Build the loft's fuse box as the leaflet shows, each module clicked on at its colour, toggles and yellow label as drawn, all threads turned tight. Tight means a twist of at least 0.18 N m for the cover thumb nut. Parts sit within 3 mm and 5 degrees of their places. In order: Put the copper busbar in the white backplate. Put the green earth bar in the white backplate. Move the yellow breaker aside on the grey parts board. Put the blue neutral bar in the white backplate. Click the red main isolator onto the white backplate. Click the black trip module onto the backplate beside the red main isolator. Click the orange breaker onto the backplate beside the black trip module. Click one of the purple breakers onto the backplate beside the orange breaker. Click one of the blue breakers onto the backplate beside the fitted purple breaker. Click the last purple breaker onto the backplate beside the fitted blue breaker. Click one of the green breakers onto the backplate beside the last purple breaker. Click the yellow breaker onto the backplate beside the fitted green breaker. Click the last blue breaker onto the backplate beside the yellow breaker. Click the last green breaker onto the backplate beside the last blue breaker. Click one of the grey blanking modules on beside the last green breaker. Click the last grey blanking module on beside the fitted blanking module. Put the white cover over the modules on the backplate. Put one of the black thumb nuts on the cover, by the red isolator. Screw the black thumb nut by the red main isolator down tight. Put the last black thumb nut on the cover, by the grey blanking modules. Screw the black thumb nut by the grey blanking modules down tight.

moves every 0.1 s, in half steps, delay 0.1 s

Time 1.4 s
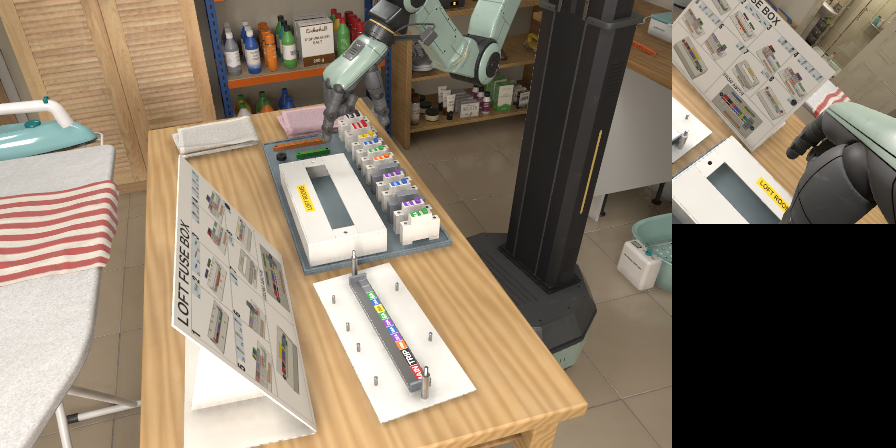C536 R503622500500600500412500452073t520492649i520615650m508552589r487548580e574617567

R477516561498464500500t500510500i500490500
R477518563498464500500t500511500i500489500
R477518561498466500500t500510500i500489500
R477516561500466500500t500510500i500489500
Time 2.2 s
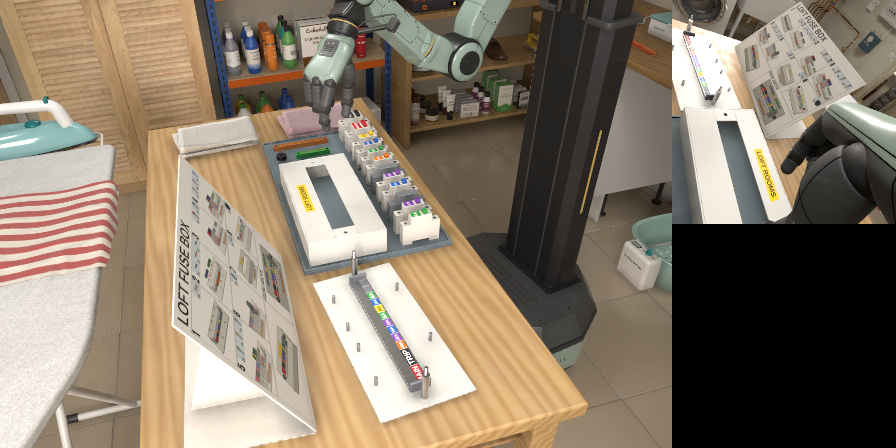C536 R493630527499600498450498413036t520517649i520592650m508552589r487548580e568623587

R477518561500464500500t500499500i500499500m500501500r500500499
R477516559500466500500t499500500
R477516561500466500500t500501500i499504501m500500501r500500501
R477516561500464500500t500502500
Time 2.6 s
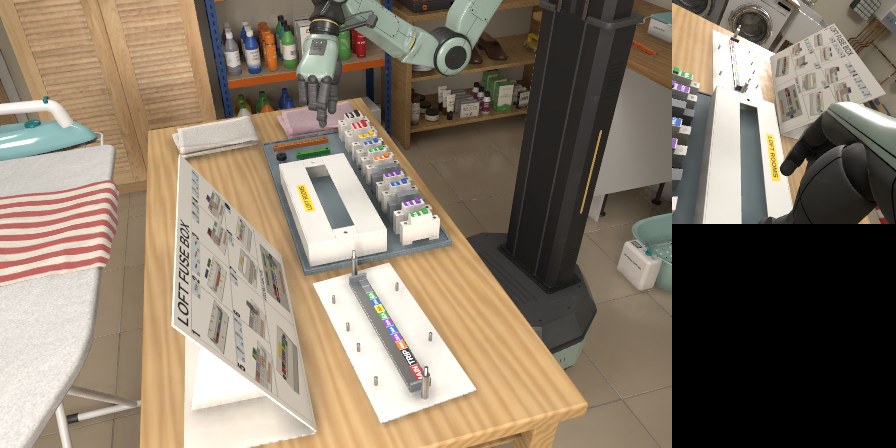C536 R488633540499600497476497403033t519519649i520590650m508553589r487548579e562621594

R477518561500464498500
R479518561500464498500
R477520559498466500500
R477526559500466500500
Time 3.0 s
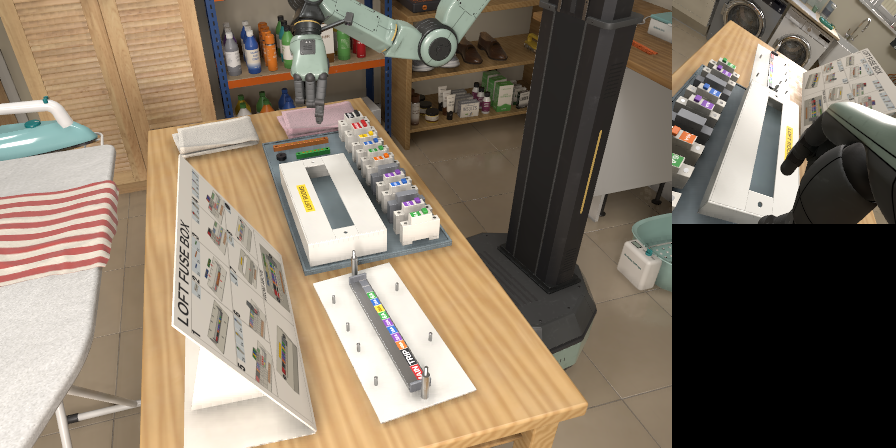C536 R484638554500600496503496400031t519521649i520591650m508552590r487548580e555617600

R482534547500472500500
R489540529500484500500
R497532512502492500500
R500514504
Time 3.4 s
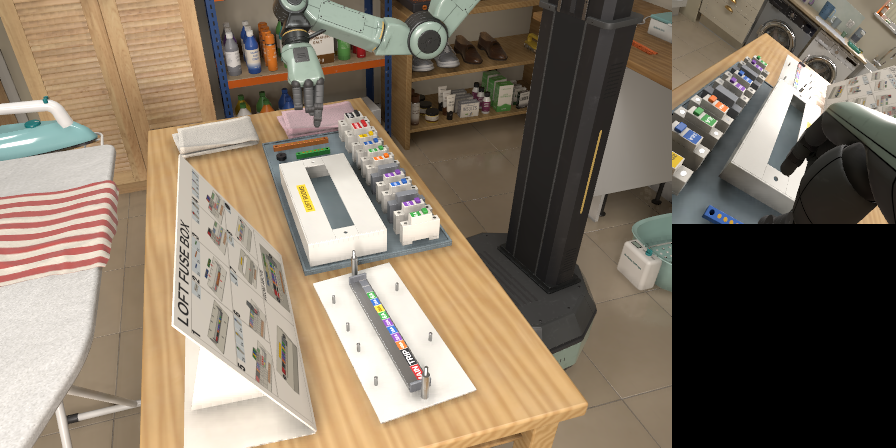C536 R480645563501600495521495402031t519521649i520591650m508552590r487548580e550614604

hold
hold
R500504500i500499500
R500524502t500504500i500496500
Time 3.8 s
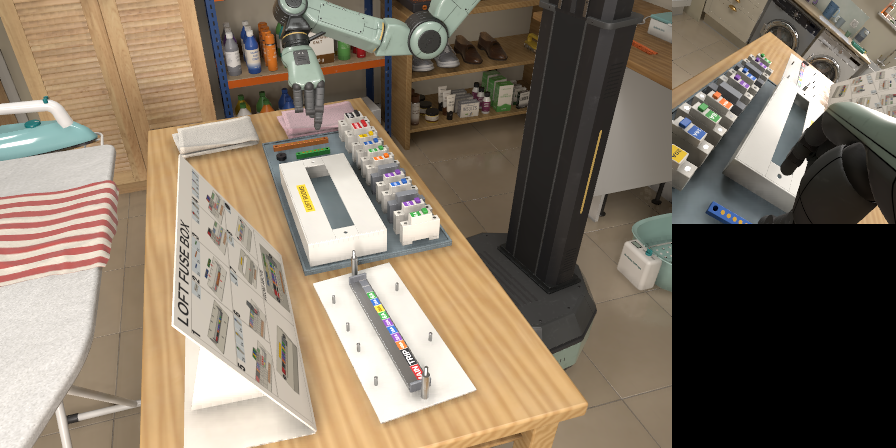C536 R480646563501600496521496402031t519521649i520591650m508552590r487548580e550614604

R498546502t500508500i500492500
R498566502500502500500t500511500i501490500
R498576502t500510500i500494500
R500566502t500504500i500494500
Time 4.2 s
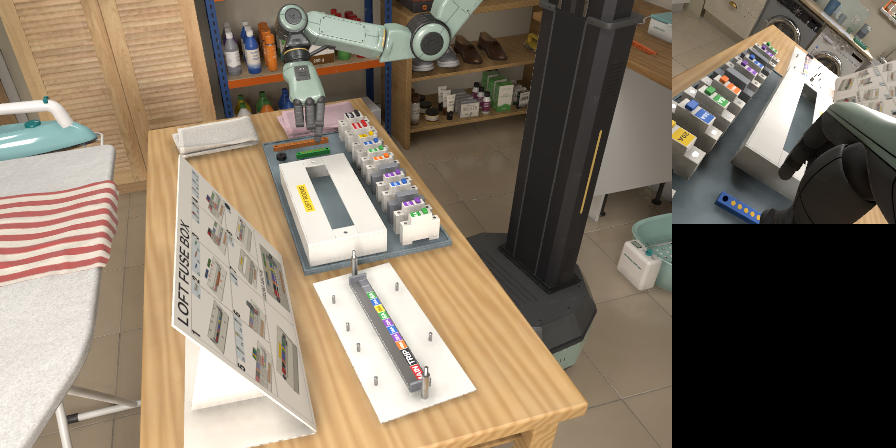C536 R480658563501600496521496402018t520530649i520582650m508552590r487548580e551615605

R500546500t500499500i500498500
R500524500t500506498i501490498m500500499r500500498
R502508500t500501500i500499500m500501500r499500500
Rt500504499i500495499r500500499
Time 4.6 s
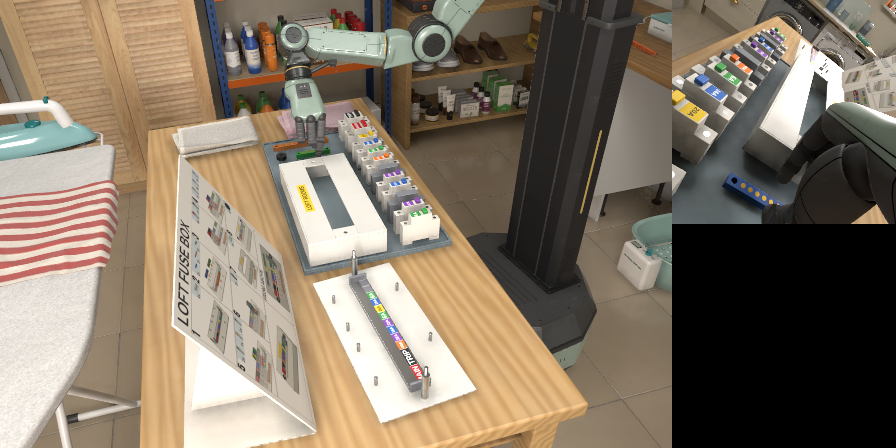C536 R480666563501600496521496402011t520534648i521576650m508552589r487549579e553616605

Rt500499501i500503501m500500501r500500501
R498498502i500502500
R489500521
R480500541
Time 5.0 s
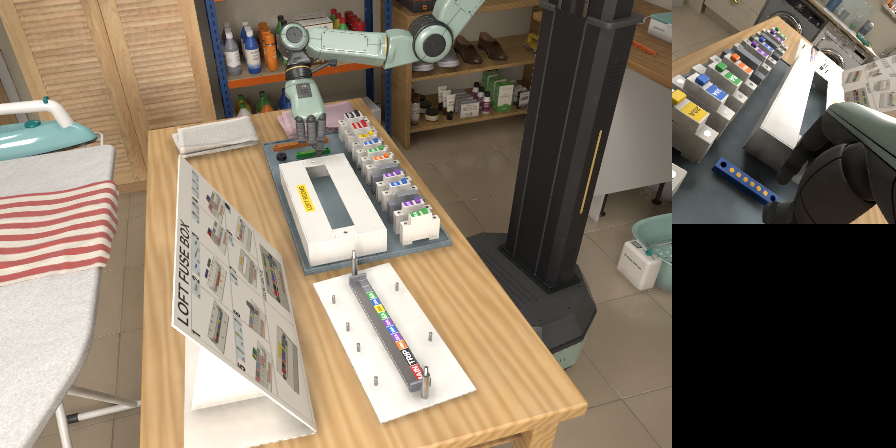C536 R480666564501600496521496402011t520534649i521577650m508552590r487548580e553617605

R471500561
R463498576
R462498580
R465498574
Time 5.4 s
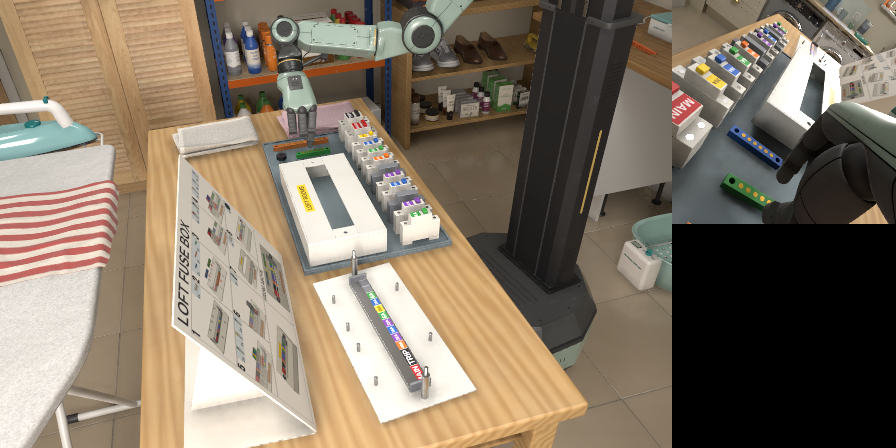C536 R473666578501600496521496402012t520534649i521578650m508552590r487548580e548613610

R473500557
R482500539
R491500520
R496498506
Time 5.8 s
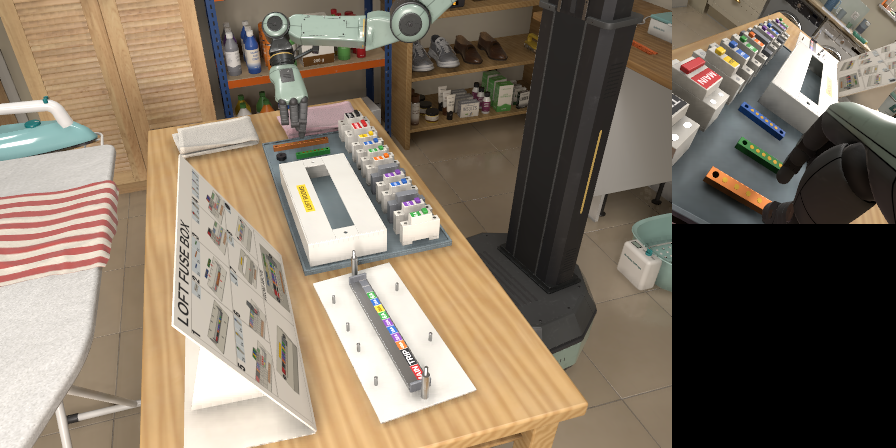C536 R468666590501600496521496402012t520534649i521578650m508552590r487548580e542607616

hold
hold
R502516498
R502532498
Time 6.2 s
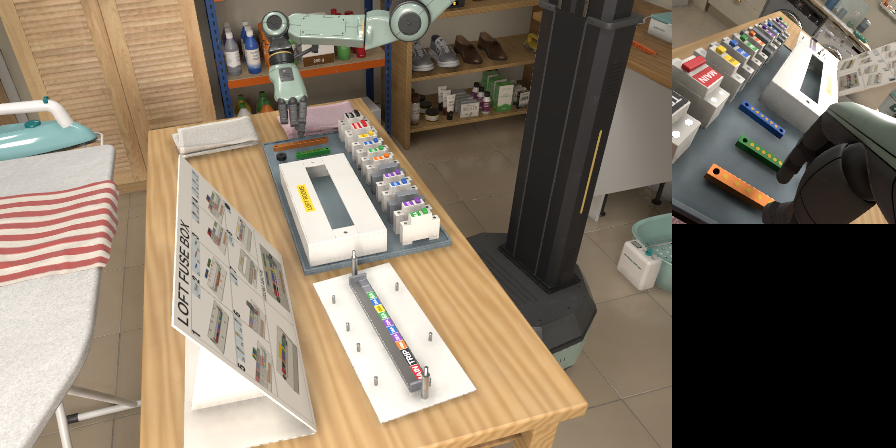C536 R467667590501600496521496402012t520534649i521578650m508552590r487548580e541606617

R502534498
R500526500
R500520500
R500516500
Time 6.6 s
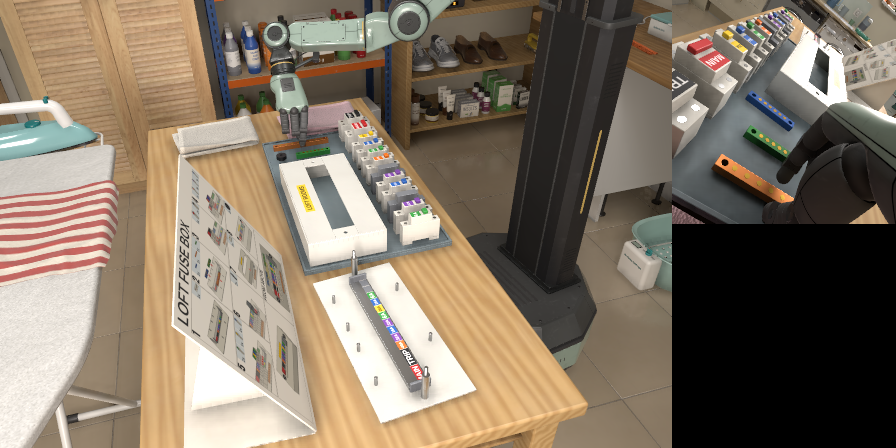C536 R468673590501600496521496402012t520534649i521578650m508552590r487548580e541606616

hold
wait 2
Rt500503500i500499500
Rt500506500i500496500
hold
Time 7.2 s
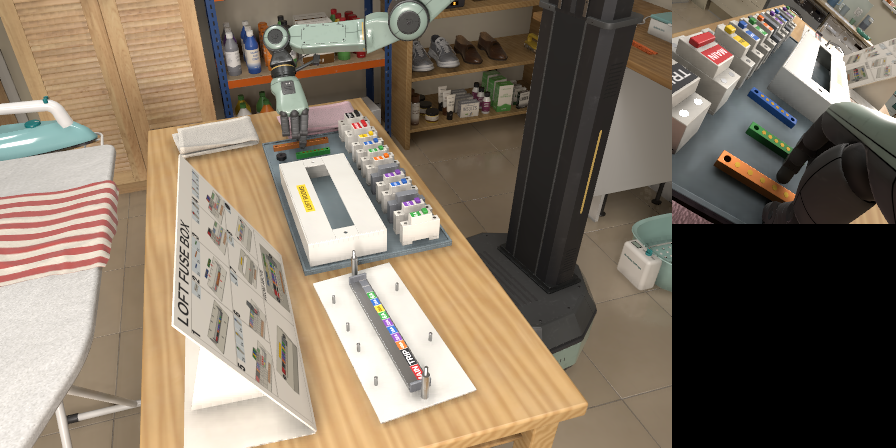C536 R468675590501600496521496402012t520534649i521578650m508552590r487548580e541606616

Rt500506499i500496500
Rt500505499i501496500
Rt500505500i501496500
Ri500501500
